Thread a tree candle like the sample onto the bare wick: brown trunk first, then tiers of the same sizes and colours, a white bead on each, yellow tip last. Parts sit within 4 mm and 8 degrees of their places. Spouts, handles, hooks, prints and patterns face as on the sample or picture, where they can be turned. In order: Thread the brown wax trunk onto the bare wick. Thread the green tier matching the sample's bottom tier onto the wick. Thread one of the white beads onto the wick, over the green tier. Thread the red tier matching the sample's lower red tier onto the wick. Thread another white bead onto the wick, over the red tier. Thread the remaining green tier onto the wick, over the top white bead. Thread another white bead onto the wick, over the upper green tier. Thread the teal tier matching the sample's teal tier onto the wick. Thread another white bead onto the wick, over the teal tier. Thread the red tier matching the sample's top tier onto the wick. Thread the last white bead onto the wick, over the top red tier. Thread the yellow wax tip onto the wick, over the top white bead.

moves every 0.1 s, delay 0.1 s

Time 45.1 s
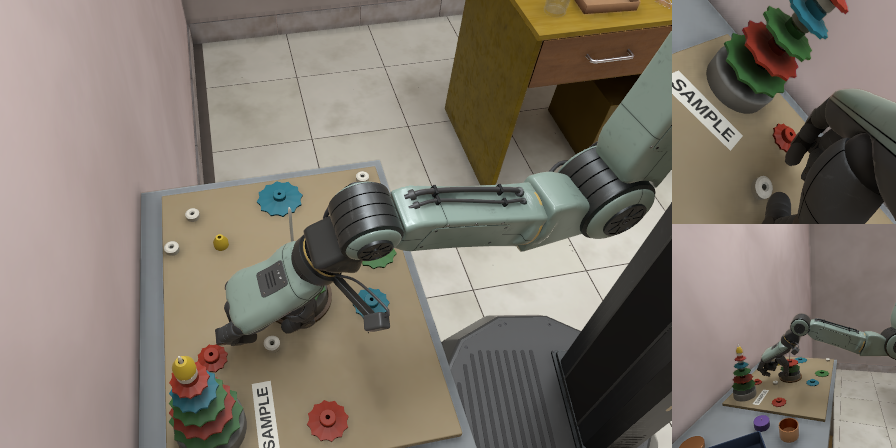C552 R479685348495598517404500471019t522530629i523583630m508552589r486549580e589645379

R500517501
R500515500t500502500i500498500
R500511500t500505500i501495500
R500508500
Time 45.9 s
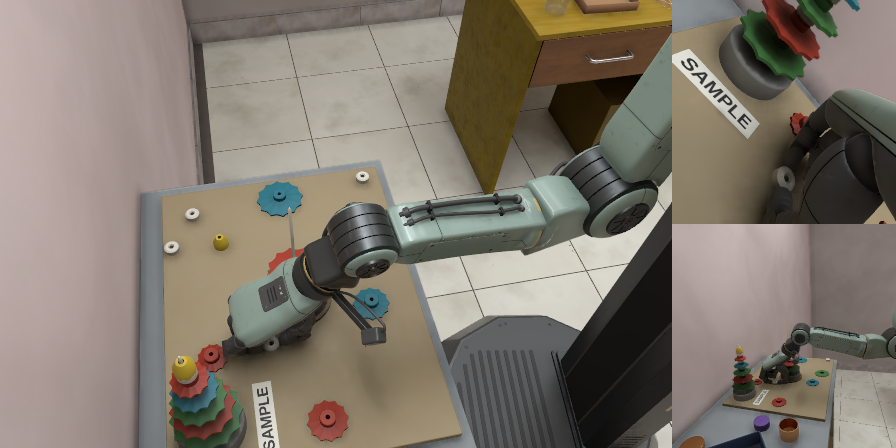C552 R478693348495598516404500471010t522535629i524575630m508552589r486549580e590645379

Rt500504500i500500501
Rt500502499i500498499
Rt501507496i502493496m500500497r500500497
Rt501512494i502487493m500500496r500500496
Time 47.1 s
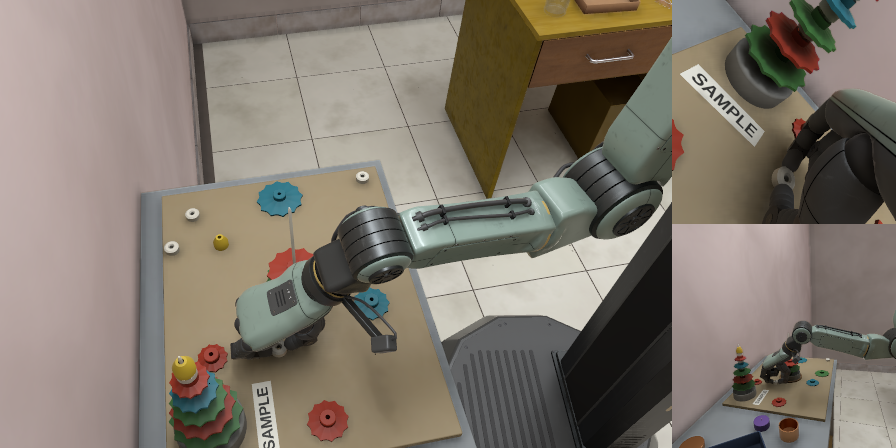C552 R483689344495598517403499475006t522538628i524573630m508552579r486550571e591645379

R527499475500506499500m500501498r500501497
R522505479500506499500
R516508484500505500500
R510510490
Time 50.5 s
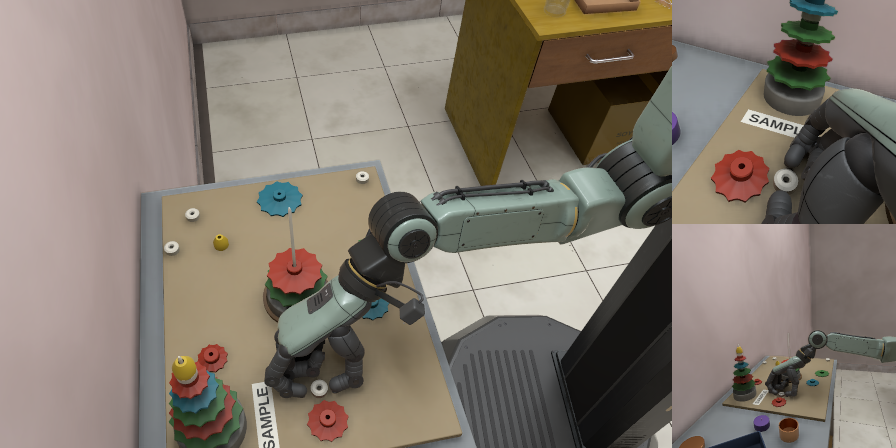C552 R496693330506591458401500486015t522532629i523579630m508553589r486548580e605647384

Rt500502500i500495500
R500501500t500503500i501495500
Rt500504500i501495500
Rt500504500i501495500
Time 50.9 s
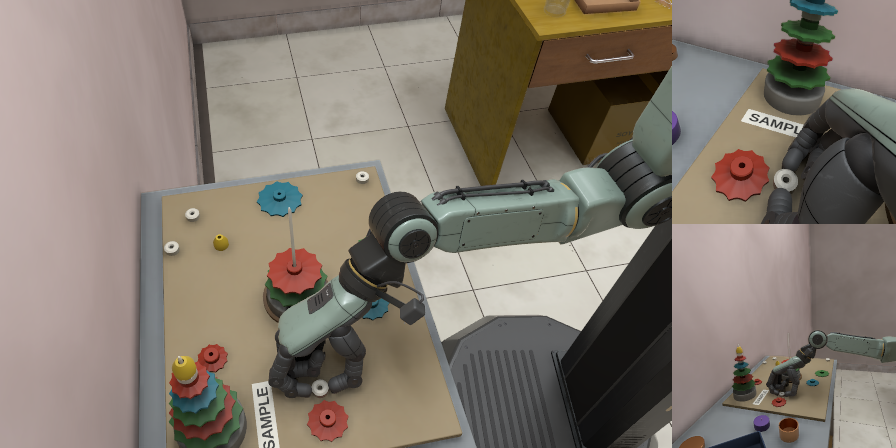C552 R496693330506591458401500486010t523534629i524573631m508553589r486548580e605647384

Rt500504498i500496497m500500499r500500499
Rt500509496i501491495m500500496r500500496
Rt501514494i502487492
Rt501509496i502491495m500500496r500500496
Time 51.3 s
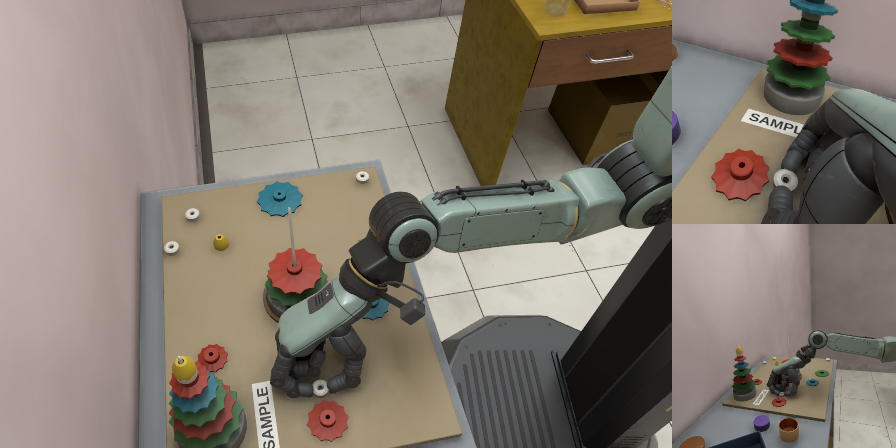C552 R496693330506591458401500486007t523536628i524571630m508553587r486548578e605647384

Ri502490495m500500496r500500497
R500497499t500504498i501494497m500500496r500500497
R499491499t500503499i501495497m500500496r500501497
R498481501499502500500m500500496r500501497
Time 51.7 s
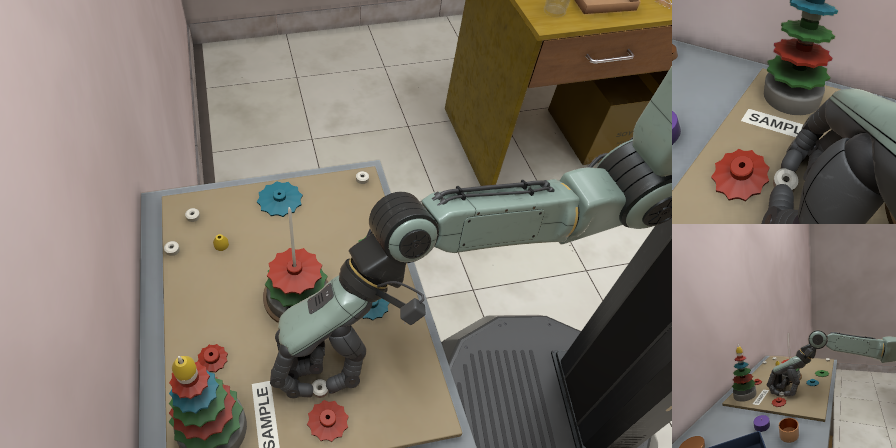C552 R496693330506591458401500486006t523537628i524572630m508553582r486548573e605647384

R497470502499503500500i501494497m500500496r500501497
R496462504500505500500
R494456507500506500500t500504498i501493497m500501498r500501498
R493453509500507500500t501506497i502492496r500501498
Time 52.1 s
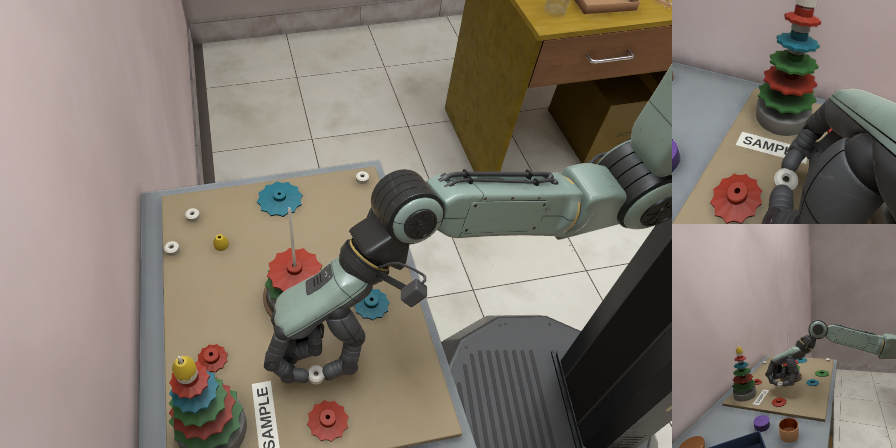C552 R495681331504590457400500491007t523537628i524572630m508553577r486550570e604647384

R493453511500508500500t501507496i502490495r500501498
R493454513501509500500t501509496i502489494r500501499
R491454516501509499500t501510496i502488494
R491456519500510499500t501511495i502487493r500501500
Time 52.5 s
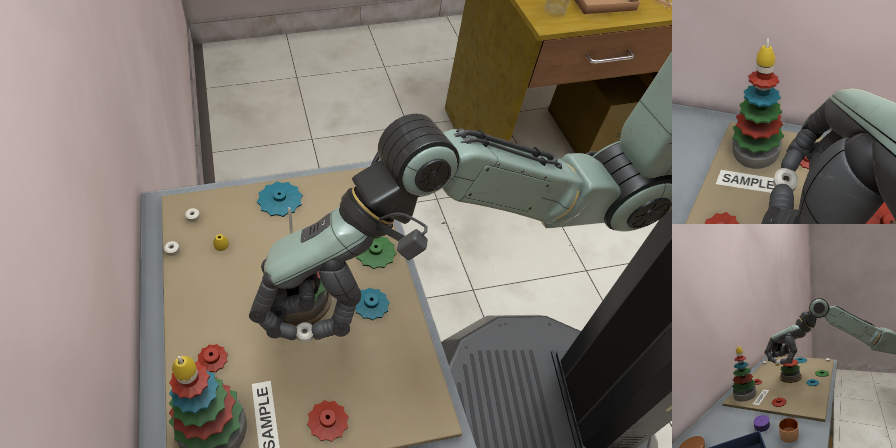C552 R492660335498591458400499503007t523537628i524572630m508554576r486551567e598647383

R491458523500511500500
R493463529500511500500
R494470536500511499500
R496481540500511499500
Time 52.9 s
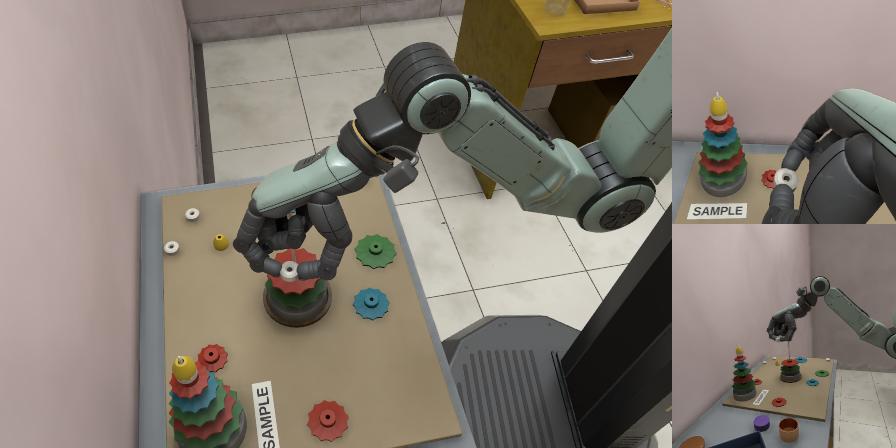C552 R488641346491590458402500520007t523537628i524572630m508554576r486552567e589645382

R498493542501510500500
R500502536501508500500
R500505525501505500500
R500504513t501509496i502488494m500500499
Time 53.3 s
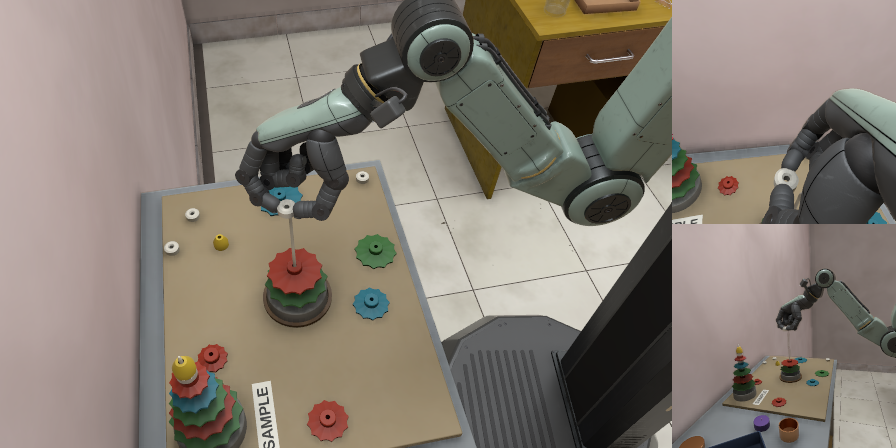C552 R487637363485590460406500534007t523537628i524572630m508554576r486552567e588645384

R500503505500501500500t501508497i502489495
Rt500503499i501494497r500500499
hold
hold
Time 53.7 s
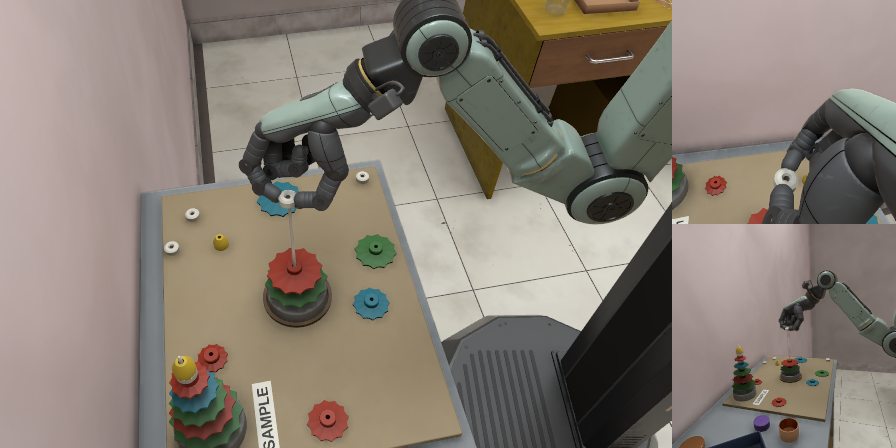C552 R487638367484590460407500536007t523537628i524572630m508554575r486552567e589645385

R500503500
R501506499
R501507499
R500507500
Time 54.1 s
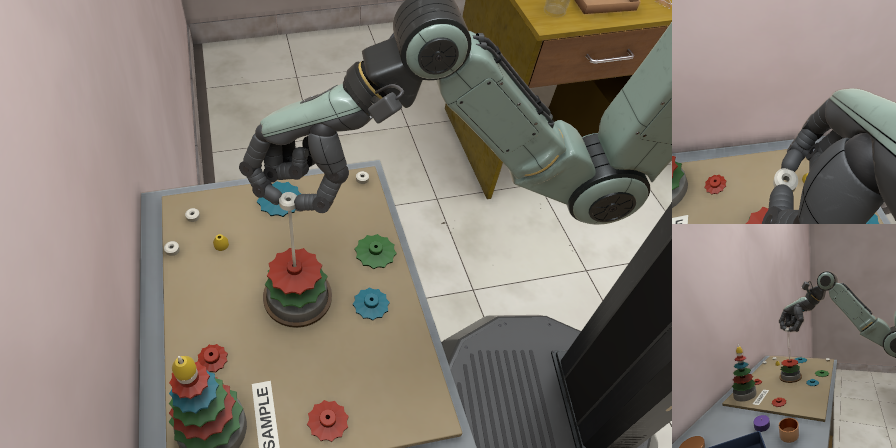C552 R487639367484590460407500536007t522537628i524572630m508554575r486552567e591645385

R500506500
R500505500
R500503500
hold
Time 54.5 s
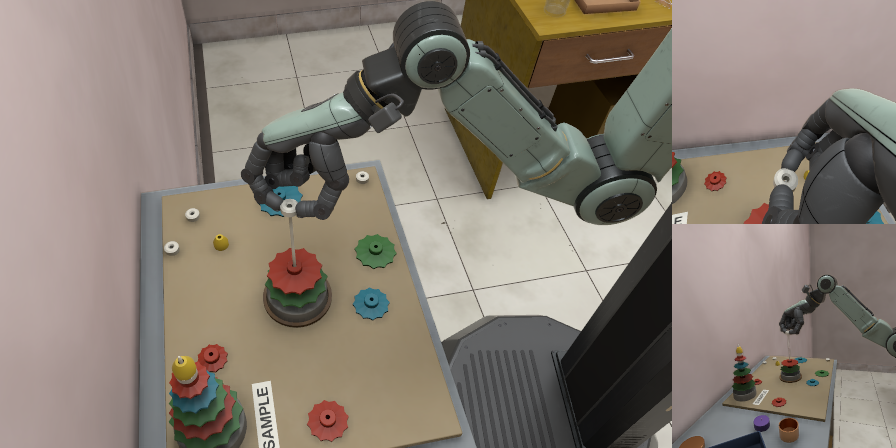C552 R487642367484590460407500536007t522537628i524572630m508554575r486552567e593646385

hold
R500508500
R500518500
R500528500
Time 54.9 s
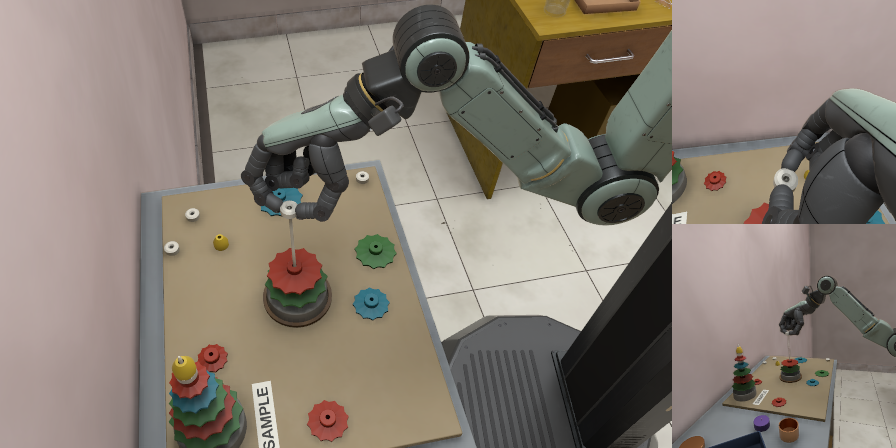C552 R487644367484590460407500536007t522537628i524572630m508554575r486552566e594646385

R500534500
R500538500t501504498i501493496r500500501
R500538500t501505498i502492496
R500533500t501507497i502490495
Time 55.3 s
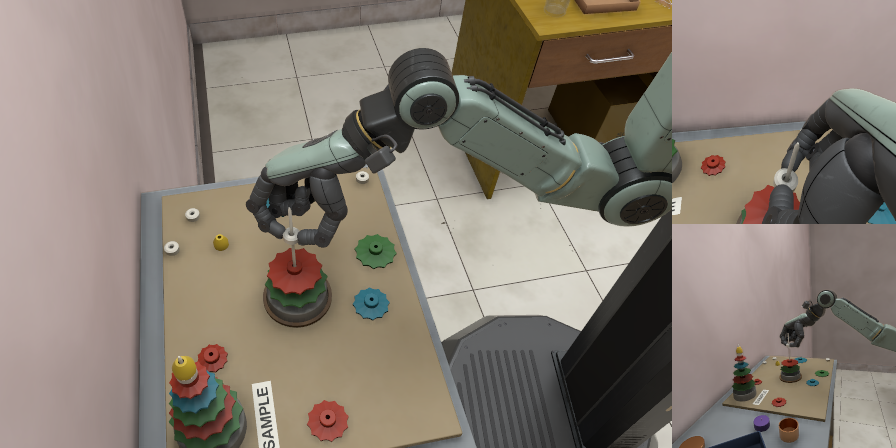C552 R487658367485590460407500536007t523537628i524572630m508554575r486552567e602647385

R501526500t501509496i502489494
R501519501t501510496i502488494
R500512500t501506498i502492496
R500506500t500502500i500497499
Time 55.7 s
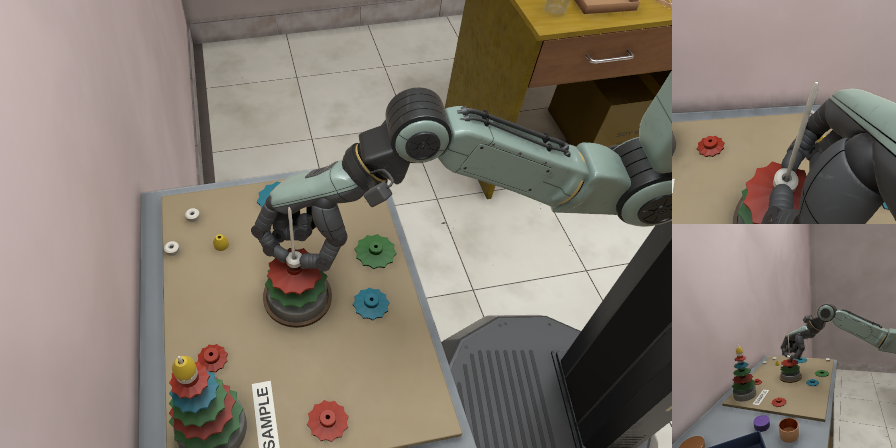C552 R487670367485590460407500536007t523537628i524572630m508554575r486552567e607647385

R500502500t500499500i500501500
R500501500
Rt500499500i500501500
R500500500t500499500
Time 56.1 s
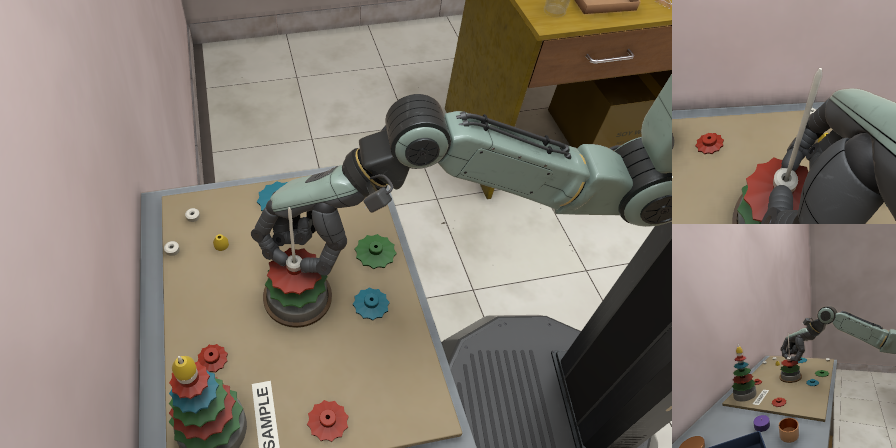C552 R487672367484590460407500536009t523536628i524574631m508554575r486552567e608647385

R500498500t500496501i500503500
Rt500492501i499509500m500499504r500498503
Rt500492500i499510499m500499507r500497507
Rt500496500i499506500m500501508r500497508
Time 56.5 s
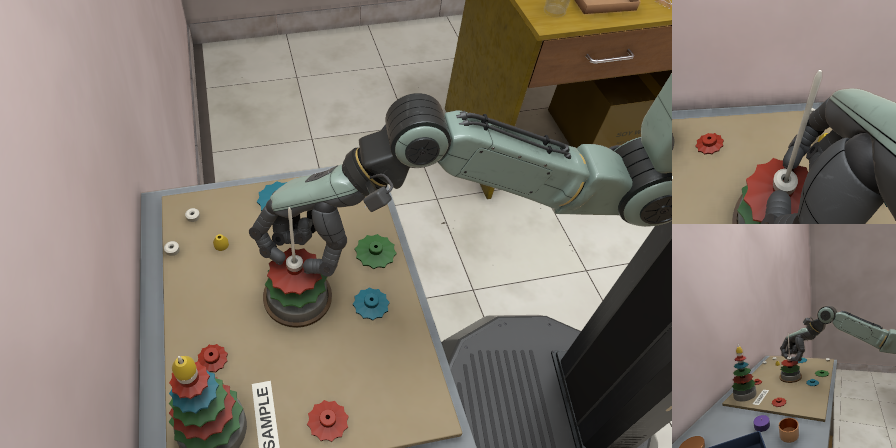C552 R487672367484590460407500536018t523530629i523580631m508553578r486550569e608647385

Rt499500500m500500507r500499507
R500500501m499500506r500500505
R503497507500499500500t500501500m499499505
R508495515500497500500r500500502
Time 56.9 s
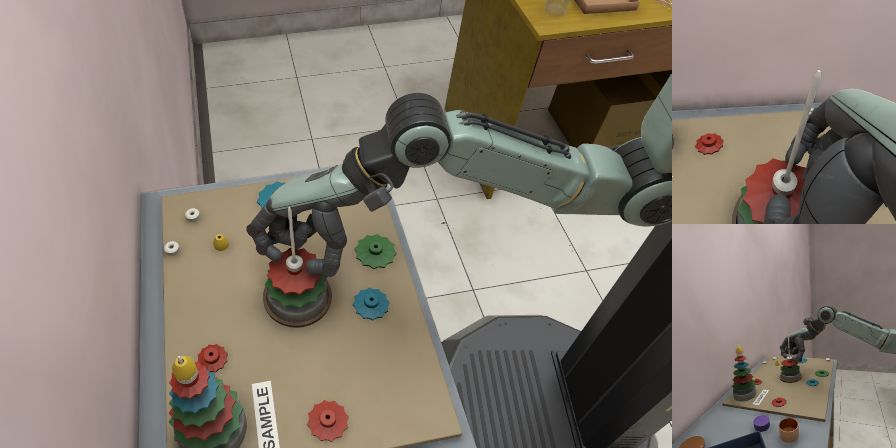C552 R487671367485590460407500536022t522528629i523584631m508553587r486549578e608647385

R514496522501493500500m500500502
R520499526501489500500
R522502525500486500500
R522504522501485499500
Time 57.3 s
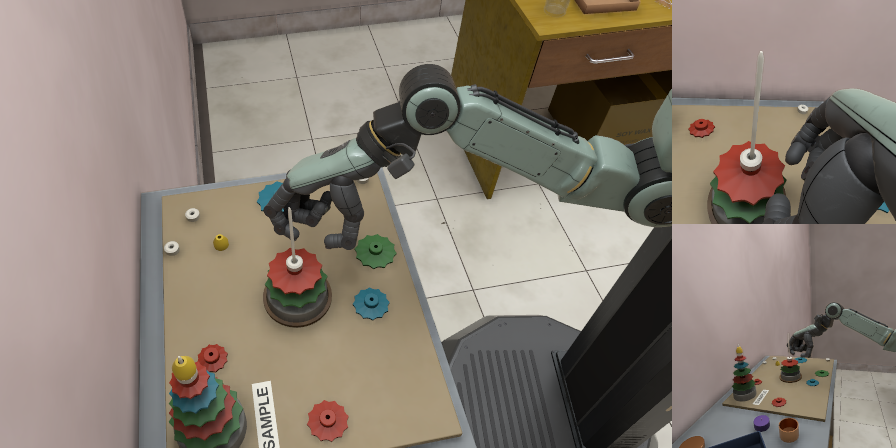C552 R494670377489591459403499524021t522528629i523584631m508553590r486549580e611647385

R521507520501485499500
R520510518501485499500
R521512517501484499500
R521513517501484500500
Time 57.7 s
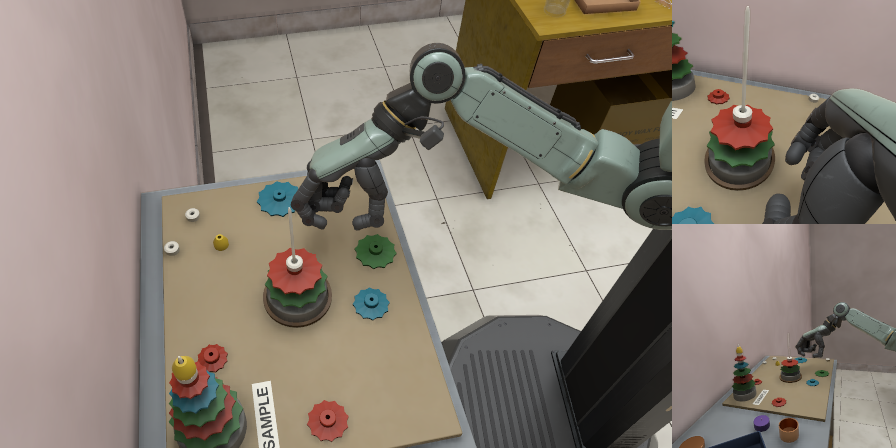C552 R504674386500591459400500500021t522528629i523584631m508553590r486549580e612647384

R521514517501486500500
R520514516501488499500
R516512512501491499500
R511510507500495499500
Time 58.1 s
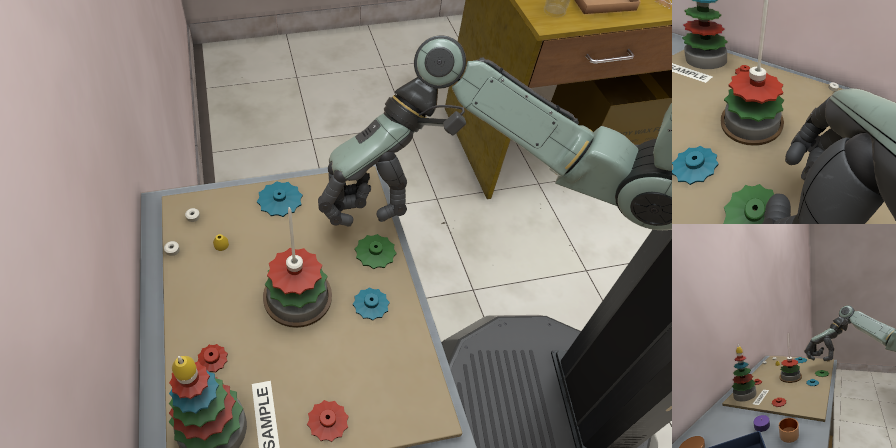C552 R514680393507592461402499480021t522528629i523584631m508553590r486549580e611647384

R506506503500498499500
R502502501
hold
hold
R500504496
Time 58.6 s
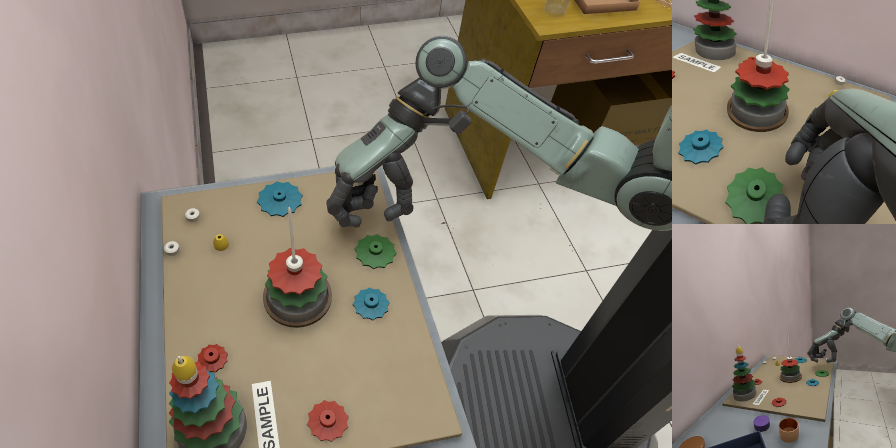C552 R516682394509592461403500477021t522528629i523584631m508553590r486549580e611647384

R502508492
R503512489
R502514488
R502514490
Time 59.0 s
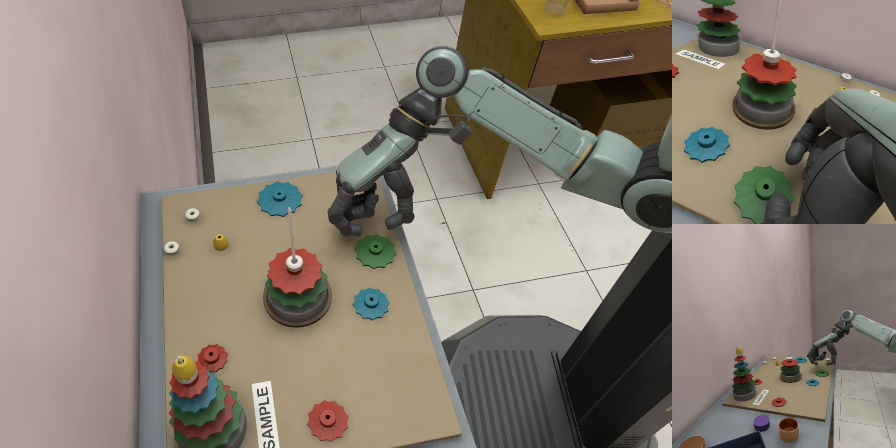C552 R517685391510592461403500477021t522528629i523584631m508553590r486549580e613647383

R502514493t500502500i500498500
R501511496500500501500t500505500i500495500
R500507498
Ri501495500
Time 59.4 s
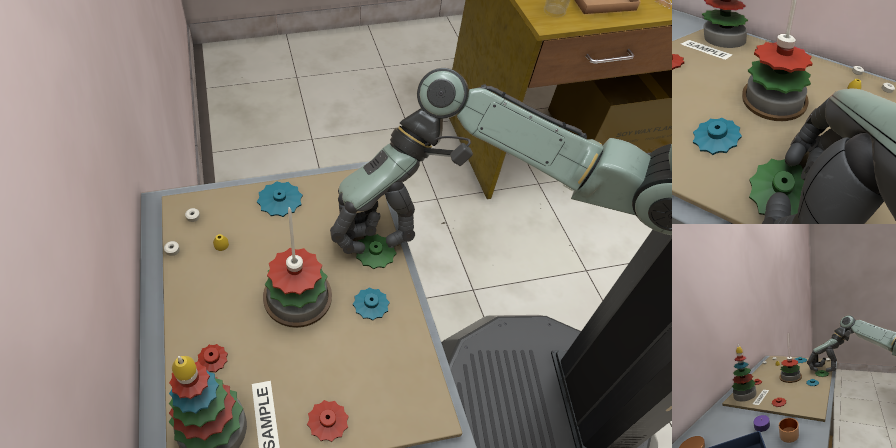C552 R517691388509592461403500477018t522530629i523582631m508553590r486549580e616647381

Rt500502500i501495500
Ri501495500
Rt499502500i500495500
Rt499503500i500495500
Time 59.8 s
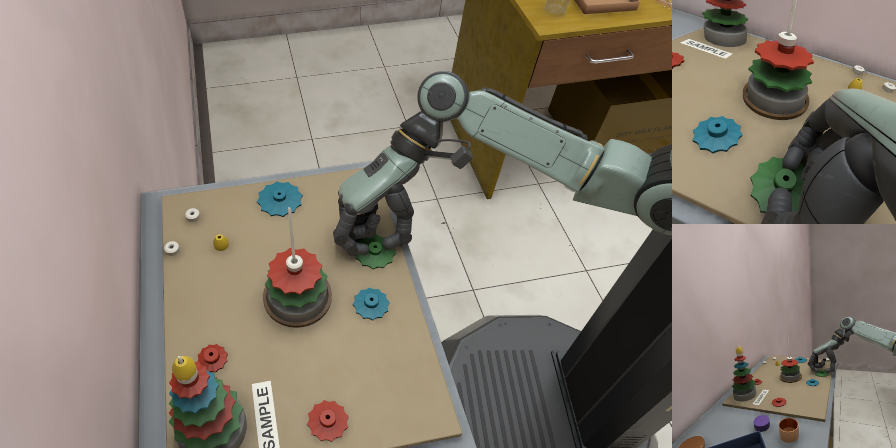C552 R517692388509592461403500477011t523534629i524575631m508553590r486549580e616647381

Rt500504500i499500500
Rt500504500i500501500
hold
Rt500498500i500499500
Rt500503498i501494497m500500498r500500499
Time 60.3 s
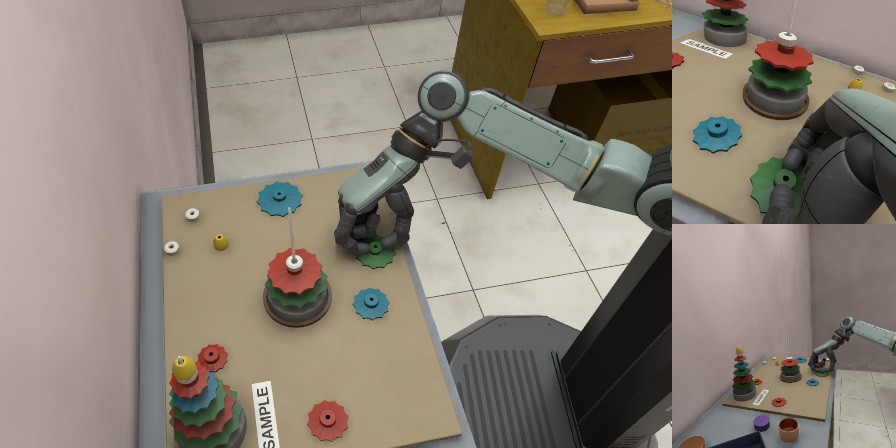C552 R517692388509592461403500477007t523538629i524575631m508553590r486549580e616647381

Rt501509496i502489495m500500496r500500496
Rt501514494i502486493
R500499500m500500496r500500496
R500493499i503486493m500500496r500500497
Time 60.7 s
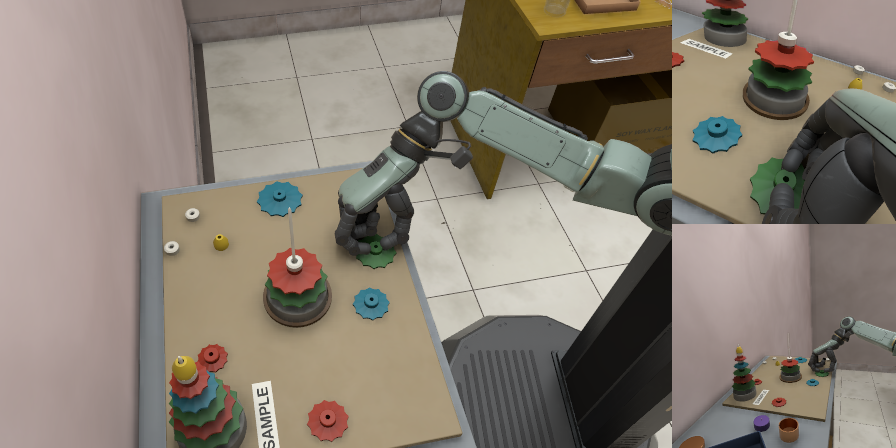C552 R517692388509592461403500477006t522538628i524572630m508553586r486549576e616647381

R498484499500502500500t501510496i502490495m500500496r500500497
R495472497500505500500t501506497i501494497m500500496r500501497
R492461494500508500500m500500496r500501497
R490455492500511500500i501493497m500500497r500501497
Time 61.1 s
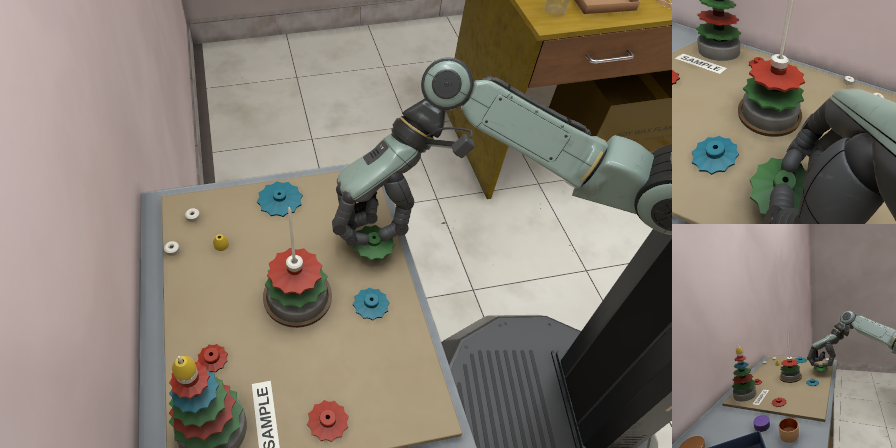C552 R516682387507592461402500482006t523538628i524572631m508553580r486549572e617647381

R487451491500513500500t501508497i502492496m500500497r500501497
R485450490500514500500t501510496i502491495m500501497
R484451489499515500500t501511495i502489494r500501498
R483452487499516500500t501513495i502488494r500501499
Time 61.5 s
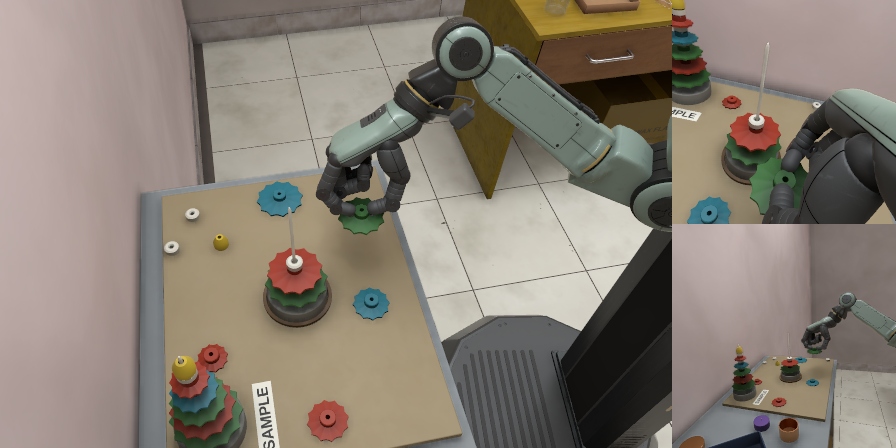C552 R510660383499592461400500503006t523538628i524572631m508554576r486550568e615647383

R482453486500517500500t501514494i502487493r500501499
R479456484500517500500
R476462482499516500500t502515493i503485492
R472474480499516500500
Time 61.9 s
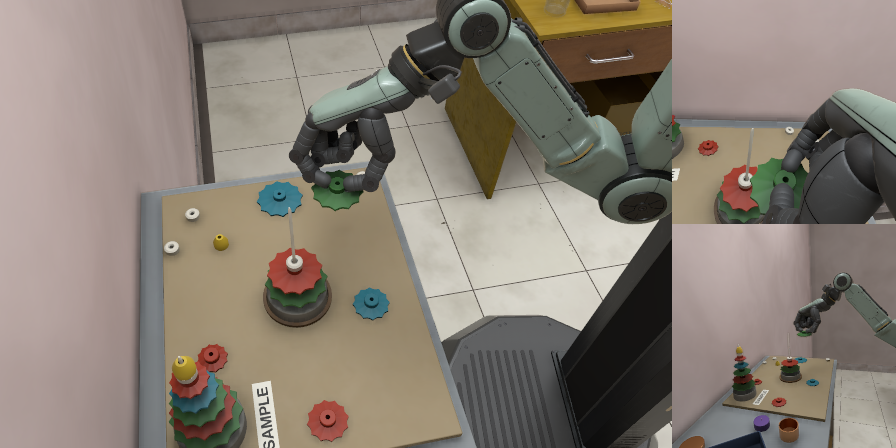C552 R500640376488592462404500529006t522538628i524572631m508554576r486552567e603647386

R470487478500514500500
R475497481500509500500
R483503487500505500500
R492503494
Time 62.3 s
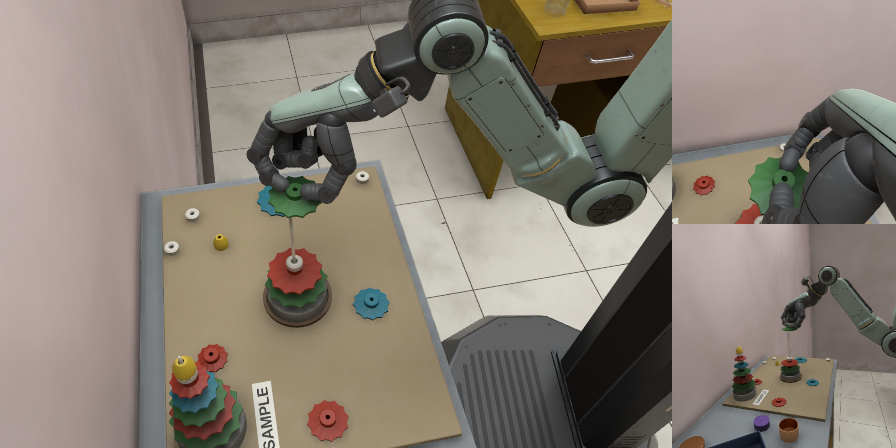C552 R488635367482592465411500546005t523539628i526572631m508554576r486552567e589645384

R498501499t501511495i500489494
Rt501509496i500490495
Rt501506498i500493497
hold
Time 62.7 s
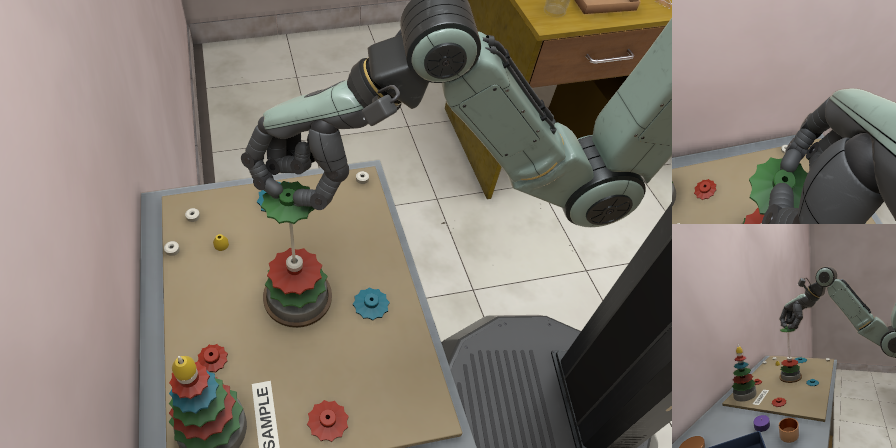C552 R487636367482592465411500546006t523539628i525572631m508554576r486552567e588645383

R500503501t501507497
R500506502
R501507501
R501507500
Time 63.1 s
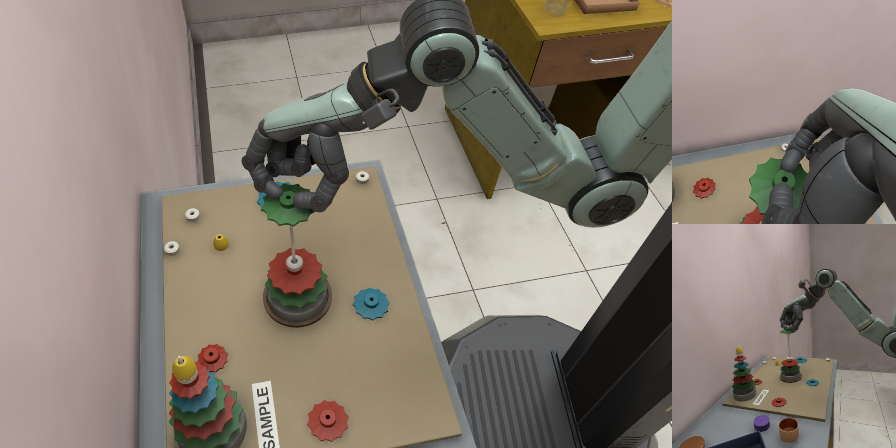C552 R487638367482592465411500546006t523538629i525572631m508554576r486552567e589645383

R500508500
R500507500
R500504500
hold
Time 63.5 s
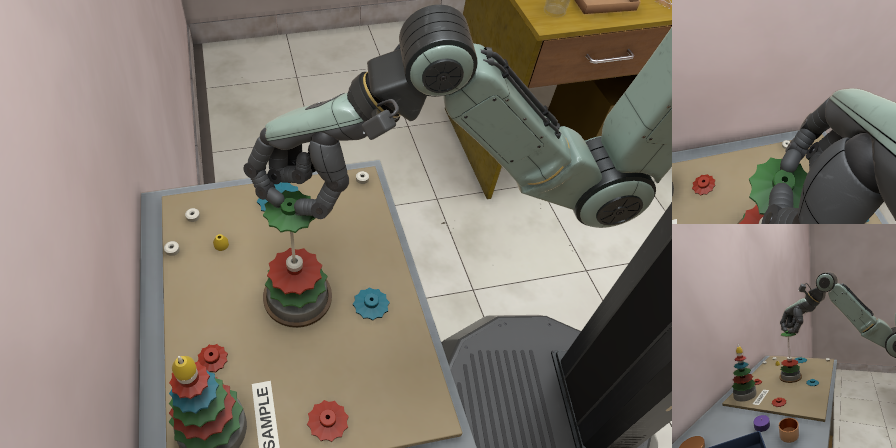C552 R487641367482592465411500546006t523538629i525572631m508554576r486552567e591646384

hold
hold
R500510500
R500522500
R500534500
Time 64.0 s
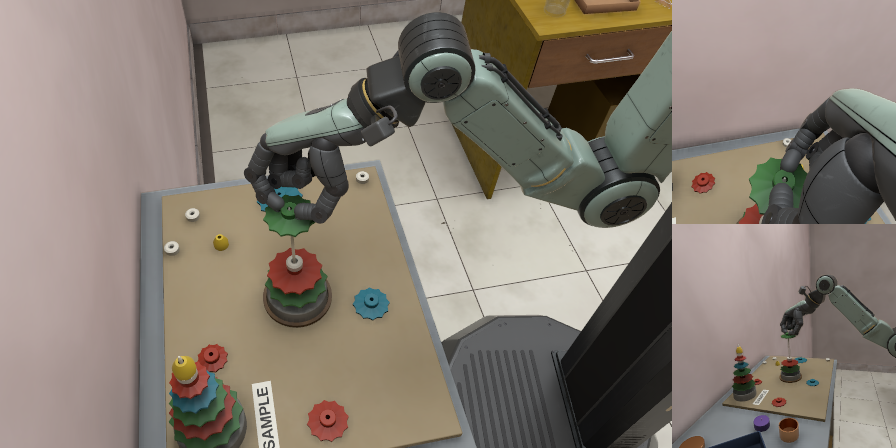C552 R487644367482592465411500546006t523538629i525572631m508554576r486552567e593646384

R500541500
R501540500t501508497i501491496
R501534500t501510496i501490495
R500525500t501511495i501489494
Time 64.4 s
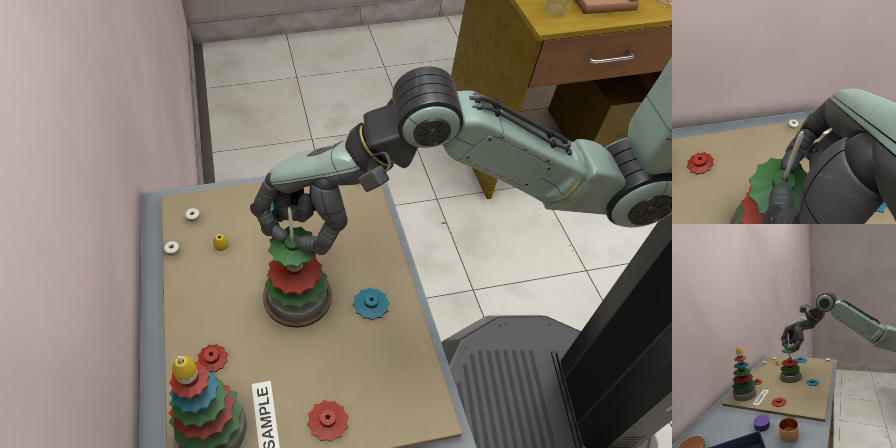C552 R487661367482592465411500546006t523538629i525572631m508554576r486552567e602647385

R500516500t501509496i501491495
R500508500t500503499i501497499
R500503500t500499500i501500500
Ri501501500
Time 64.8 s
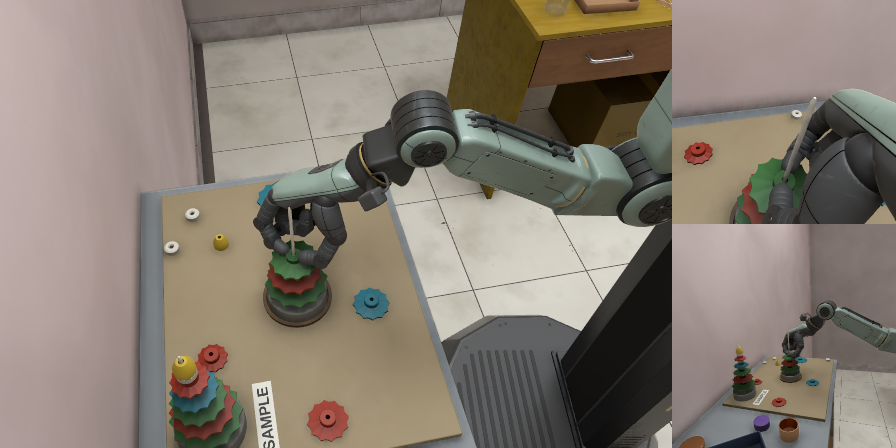C552 R487667367482592465411500546006t523538629i524572631m508554576r486552567e606647385

Rt500499500i500501500
R500500500t500499500i500502500
R500499500t500496501i499504500
Rt500492501i499509500m500499504r500499503
R500499500t499492500i498508499m500499507r500499506
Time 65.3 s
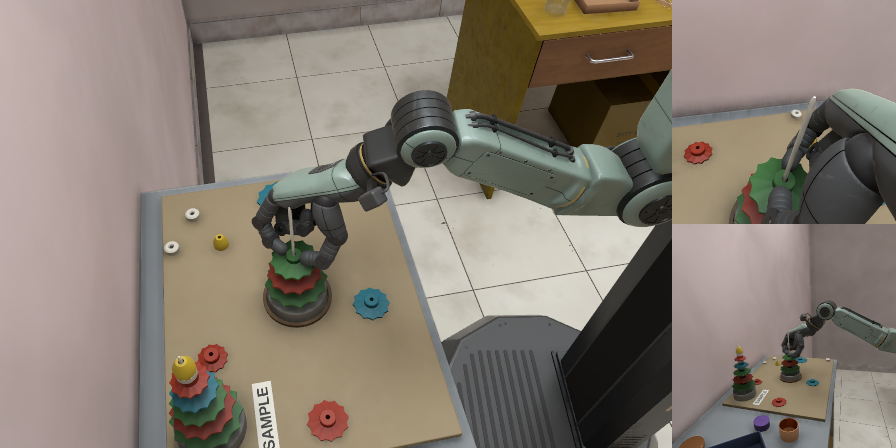C552 R487667367482592465411500546012t523534629i524576631m508554576r486552567e606647385

Rt499497499i499505499m500500507r500499506
Rm500500507r500499507
R500499502m500500506r500499506
R502496510m500499505r500498505
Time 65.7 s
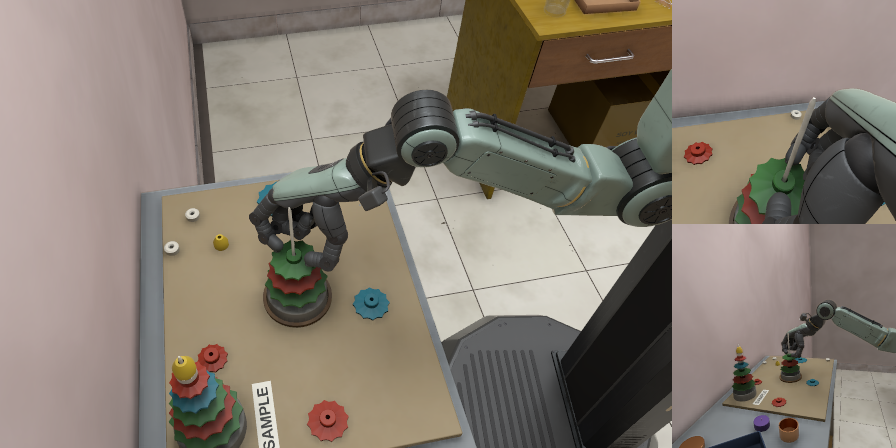C552 R487667367482592465411500546019t522530629i523583630m508553585r486550576e606647385

R501493520
R493493533499501501500
R483496542
R473503543499502500500
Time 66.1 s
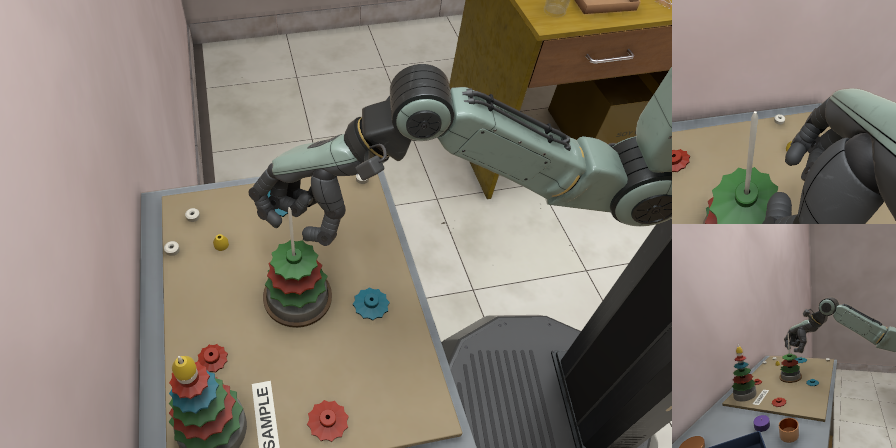C552 R485664378481591464412500547019t522530628i523583630m508552589r486548579e605647385

R466509539499503501500
R462514534499503501500
R461517531499503501500
R460519529500504501500
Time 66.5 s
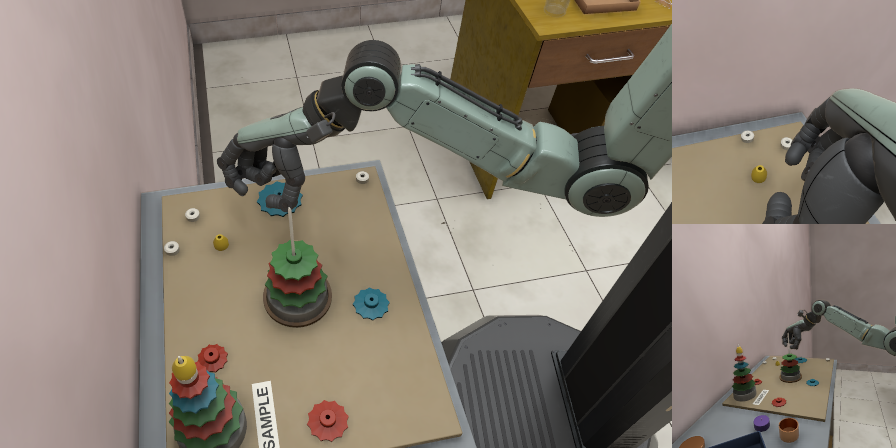C552 R470669395479590462413501550019t522530628i523583630m508552589r486548579e592646389

R460520528500504501500
R461520525500504501500
R464520522500503501500
R474516517500502501500
